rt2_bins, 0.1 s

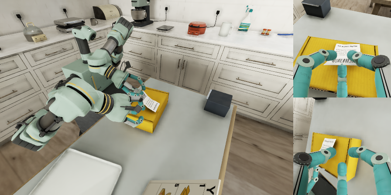R 546 -270 186, 32 64 -69, -31 -62 -72, 26, tips 0 -21 147, 18 10 147, -18 10 147. L 476 -124 163, 84 16 -52, 42 -80 44, 22, tips 0 19 147, 17 -10 147, -16 -9 147. Base. Camera 726 -570 555, -34 69 -64, 90 44 -1

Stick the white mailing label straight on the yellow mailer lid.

0 128 128 128 128 128 128 208 128 128 128 128 128 128 128 128 128 126 128 124 128 128 128 215 128 128 128 128 128 128 128 128 128 128 128 128
